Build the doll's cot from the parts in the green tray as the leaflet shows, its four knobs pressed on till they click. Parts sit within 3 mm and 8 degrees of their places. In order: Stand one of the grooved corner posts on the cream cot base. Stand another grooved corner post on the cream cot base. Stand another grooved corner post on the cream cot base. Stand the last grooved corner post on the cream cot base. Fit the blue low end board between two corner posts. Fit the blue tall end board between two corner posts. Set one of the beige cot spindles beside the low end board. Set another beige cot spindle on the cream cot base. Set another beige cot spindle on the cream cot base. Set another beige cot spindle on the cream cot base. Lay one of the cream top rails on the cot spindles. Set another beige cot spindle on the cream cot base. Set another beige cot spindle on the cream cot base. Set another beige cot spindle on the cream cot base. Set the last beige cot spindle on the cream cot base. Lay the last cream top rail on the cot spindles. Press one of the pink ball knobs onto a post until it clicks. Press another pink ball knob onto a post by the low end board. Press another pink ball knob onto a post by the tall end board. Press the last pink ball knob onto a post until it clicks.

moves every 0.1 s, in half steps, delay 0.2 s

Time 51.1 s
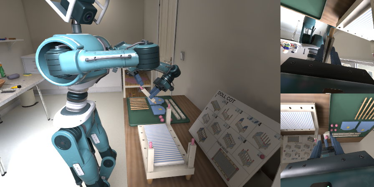C521 R499567465542590512465503594036e506518390 L511588469429564470535495406021e501544540

R522540505
R518536503
R514528502
R508516502
hold
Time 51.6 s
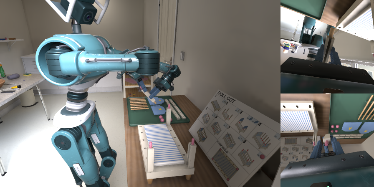C521 R505578466542590512466503594036e506524389 L512588469429564470535495406021e501544540

hold
R500500500500500500464
hold
R500500500
hold
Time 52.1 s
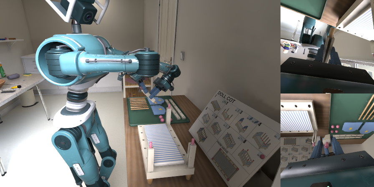C521 R505579466542590512466503594030e506524389 L512588469429564470535495406021e501544540

hold
hold
L500500500500500500517
hold
hold
hold
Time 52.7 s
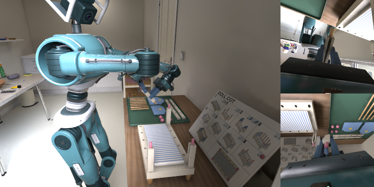C521 R505579466542590512466503594021e506524389 L512588468429564470535495406025e501544540

R500500500498500502500 L502498502
R498504494498502508500 L514488506
R496508486498504514500 L528476513502498500500
R493512476497508522500 L537476523506492498500
R491516468495510530500 L539486535508486494540
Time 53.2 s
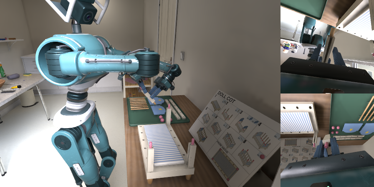C521 R505579465538592511466503594021e506524389 L513586470429564470535495406038e501543540

R489518466495512534500 L530508543514478493540
R489520464493512534500 L518528547518472491540
R487520464493512536500 L510538546520470491540e476488547
R487518464495512536500 L510538548518470491540e474488547
R489518464495512536500 L512536548518470489540e472496543
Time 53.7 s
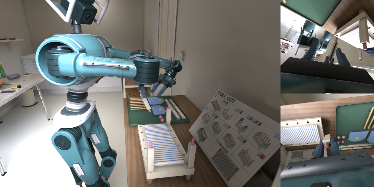C521 R501584456509600503476499597021e505530380 L521589481441573466554505416069e498539548

R489518464493512536500 L512536548520470489500e473498539
R489520466493512534500 L512536548520470489500e473494537
R489526470495510528500 L512538548520470491500
R495532482497506518500 L512536548518470491500
R498534492 L510536550518470489500
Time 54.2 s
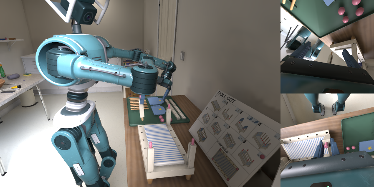C521 R499589447478598500487498599021e503536373 L524599494458584467575512435109e491538558

R500520500 L510536552520470489500
L510536550520470491500
R500500500 L512536550520470491500
L510536552520470489500
L510534552520470489500
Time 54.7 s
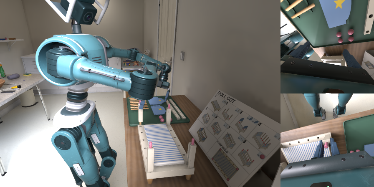C521 R498594446475597499488498599021e502538373 L527607506473592473590514458109e485537564

L510534552518470489500
L512534550518470491500
L512534552520470491500
L510536552520470489500
L508536552520470489500
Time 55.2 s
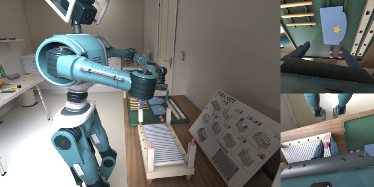C521 R498594446475597499488498599021e502538373 L530617521490599487599509490109e479538569

L508540548518472491500
L509544542514476493500
L505544524510486494500
L502536508
L500522500
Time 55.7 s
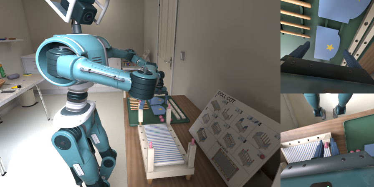C521 R498594446475597499488498599021e502538373 L532628532499600500599501514109e477540570

hold
hold
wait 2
R500508502 L500510500e506498496
R500516502 L500520500500498500500
R500518500 L500524500
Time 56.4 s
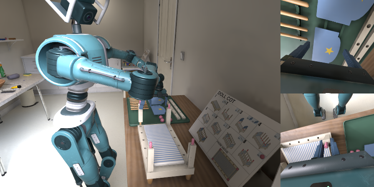C521 R498594446475597499488498599021e502538373 L532631532499600501599501513109e478541569

R500516500 L500524500
R500518500 L500522500
R500522500 L500518500
R500524500 L500510500
R500524500
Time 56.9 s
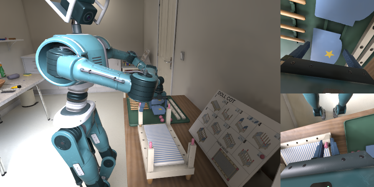C521 R498598446475597499488498599021e502541373 L532637533499600501599501514109e479543567

R500514500
hold
R500502500
L500500500500500500460
L500500500500500500460
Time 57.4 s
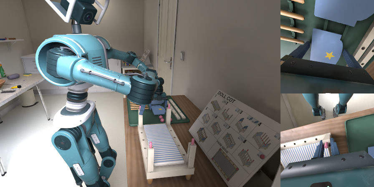C521 R498602446475597499488498599021e501543373 L532638533499600501599500514109e479544567

L500500500500500500460
L500500500500500500460
L500500500500500500490
L500500500500500500490
L500500500500500500490
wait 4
R500502500500500500515
hold
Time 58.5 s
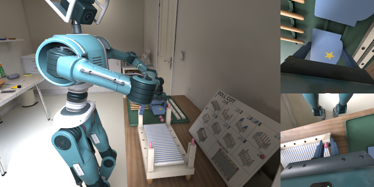C521 R498602446475597499488498599021e501543373 L532638533499600501599500514098e479544567

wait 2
R500500500
hold
R500490500 L502490500
R500470500 L500470500
R502448500502500502500 L498448490496504500500
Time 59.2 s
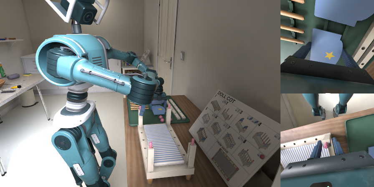C521 R498603446475597499488498599036e501543373 L532638533499600501599500514098e479544567

R502432498504500504500 L493432472492512498500
R506434498512498508488 L488430452490520494500
R510452498521494515500 L482440435486526490500
R514468496527494521500 L481448423482530487500
R514474496529492523500 L481452419482532487500
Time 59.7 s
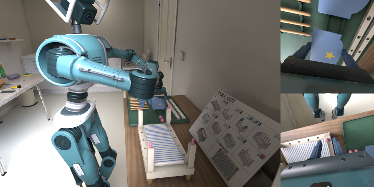C521 R499588446471596505487491599028e501538369 L530623525503600495600497504098e476538572

R516472497531492523500 L481450421482534489500
R516472495531492523500 L479450421482534489500e502484502
R514472495529494523500 L479450419482532487500
R514472495529494521500 L479450419482532487500
R516470495529492521500 L479450421482532489500
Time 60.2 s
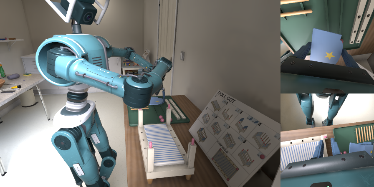C521 R504580445452583528486461591024e497542363 L525610504510597477596484475098e475535572

R516468495529492521500 L479448421480532489500
R516468495529492523500 L479450421480532487500
R514468495529492523500 L477448421482532487500
R514468495529494521500 L477448421482532487500
R514472493527494519500 L477448421482532489500
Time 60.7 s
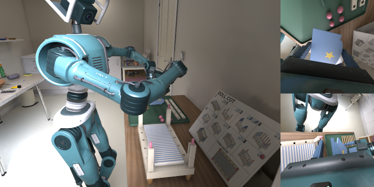C521 R508573443437564543490438578024e496546362 L520598485511591460584470455098e478534571

R512476494523494517500 L477450423482532489500e529494477
R508482496516496513500 L477452427484530489500
R504490498508498506500 L480462441486524490500
R502496500504498502500 L487472458490518494500
L493484476494510496500
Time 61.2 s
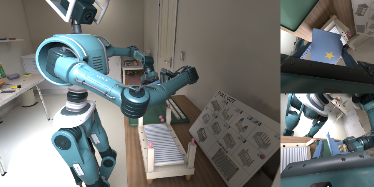C521 R512565441426543552497421561024e496549365 L514584465506583444564454439098e485533565

R500500500
hold
hold
hold
hold
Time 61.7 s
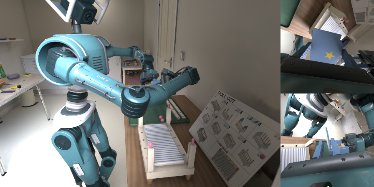C521 R512565441425541552498420559024e496550365 L512580459504580440557448436098e487534563

R486508507
R471518515500502502500
R465522521
R465522523 L500498500
R469518521
R475516515
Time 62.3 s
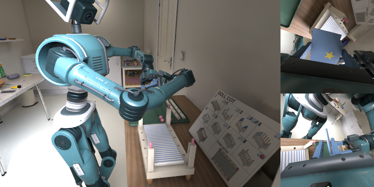C521 R507568444425540553499420560024e495553364 L512580459504580440557448436098e487534563

R486508507
hold
hold
R500500500500500500476
hold
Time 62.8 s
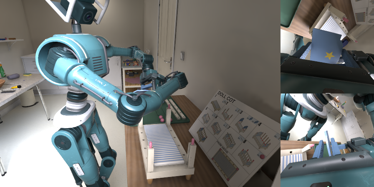C521 R502571448425540553499420560024e493555364 L512580459505580440557448436098e487534563

hold
hold
R502500500
hold
L500500500500500500512
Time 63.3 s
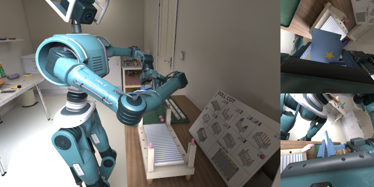C521 R502571448425540553499420559005e493555364 L512580459504580440557449436098e487534563

hold
hold
hold
R500500496500500498500 L500498504
R503498482494502496500 L500484512
R507498464488502492500 L499472524
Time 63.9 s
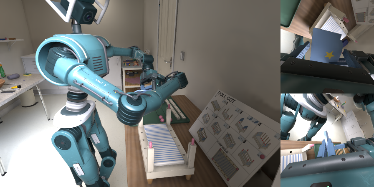C521 R502571448426540553499420560005e493555364 L512580458504580440557449436110e487534563

R514496438481504485500 L500472546502496502500
R519496419475506481500 L506484566506488504500
R521494407471506479500 L513514579512478508500
R523494403469506479500e482450445 L519540585516472511500
R524494401469506479500 L521554589518470513500
